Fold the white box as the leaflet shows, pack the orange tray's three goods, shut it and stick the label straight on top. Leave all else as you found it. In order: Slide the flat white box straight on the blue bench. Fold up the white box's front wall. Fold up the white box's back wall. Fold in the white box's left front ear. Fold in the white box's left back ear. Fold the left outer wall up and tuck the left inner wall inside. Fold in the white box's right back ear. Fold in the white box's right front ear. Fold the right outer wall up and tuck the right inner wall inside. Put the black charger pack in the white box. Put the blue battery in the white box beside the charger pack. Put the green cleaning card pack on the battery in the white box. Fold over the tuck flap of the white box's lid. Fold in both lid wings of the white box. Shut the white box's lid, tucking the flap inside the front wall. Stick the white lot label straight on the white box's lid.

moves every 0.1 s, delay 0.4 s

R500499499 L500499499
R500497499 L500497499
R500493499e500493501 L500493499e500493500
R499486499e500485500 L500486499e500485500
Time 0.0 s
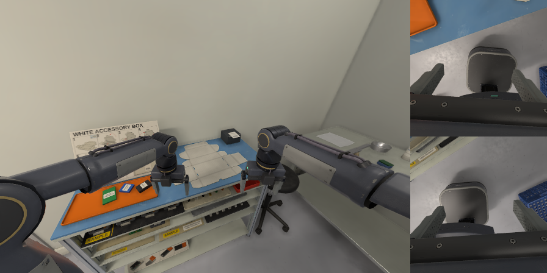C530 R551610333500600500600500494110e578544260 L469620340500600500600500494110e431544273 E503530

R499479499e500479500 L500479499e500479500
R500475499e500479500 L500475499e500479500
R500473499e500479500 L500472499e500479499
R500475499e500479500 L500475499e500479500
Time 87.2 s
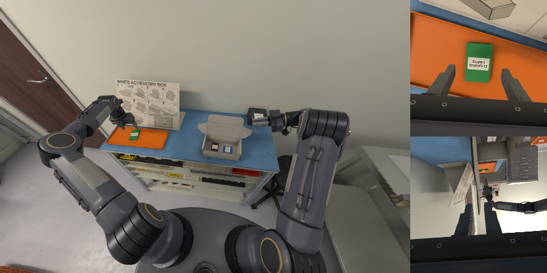C551 R562625373407532517482500402017e577566308 L385660396499598518600500506073e391589308 E508550

L500511499500499500497
L500507499
L501502499500500500497
L501500499
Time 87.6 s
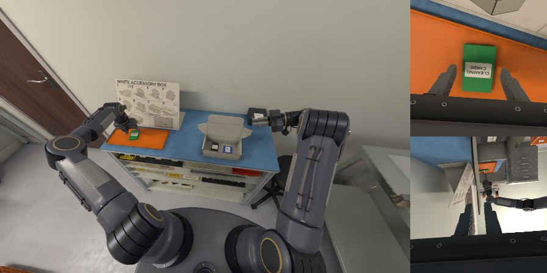C551 R562625373407532517482500402017e577566308 L385672396499598518600500506070e390596309 E508550

L501499499501500500497
hold
L500498499500500501497
hold
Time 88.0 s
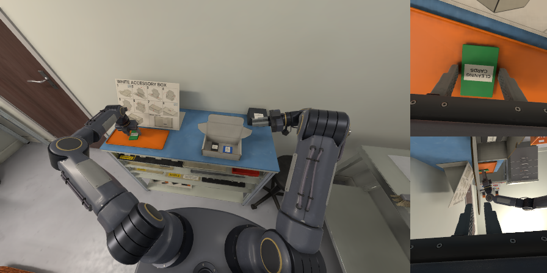C551 R562625373407532517482500402017e577566308 L385674396499599517600500506064e390597310 E508550

L501498499500500500497
hold
L501499499500500500497
hold
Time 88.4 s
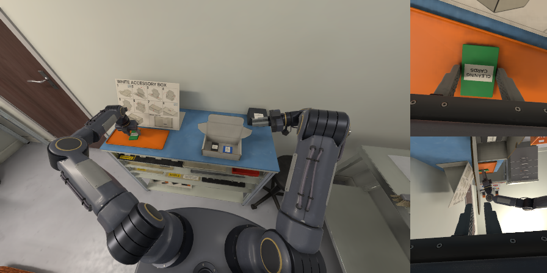C551 R562625373407532517482500402017e577566308 L385674397498598518600501506058e390597310 E508550

L501499499500500500497
L500497499
L500492499
L501479499
L504469498
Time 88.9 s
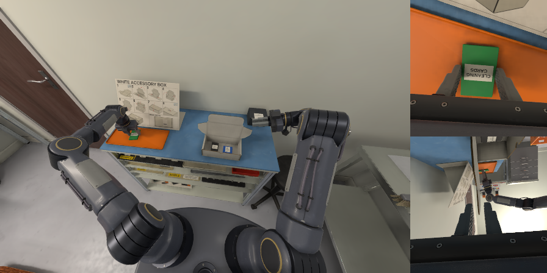C551 R562625373407532517482500402017e577566308 L385674397498598517600501506054e390597310 E508550

L513470495500501500500
L523478492500503500500
L535484488500504500500e501483492
L546486485500504500500e502482492
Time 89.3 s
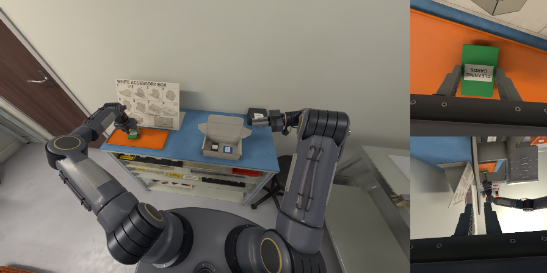C551 R562625373407532517482500402017e577566308 L385669396498598517600501506054e390595310 E508550

L557487483500505500500e506479494
L566488481500506500500e510478497
L575490478500507500500e513479501
L579491478500507500500e516482506
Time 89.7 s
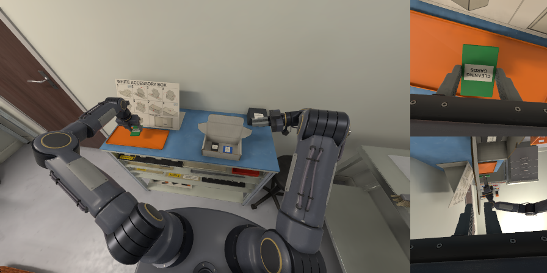C551 R562625373407532517482500402017e577566308 L397660393499598518600501502054e391586306 E508550

L581492477500506499500e520485512
L586493477500506499500e525488518
L583495478500505500500e528492523
L582496479499505500500e532496527
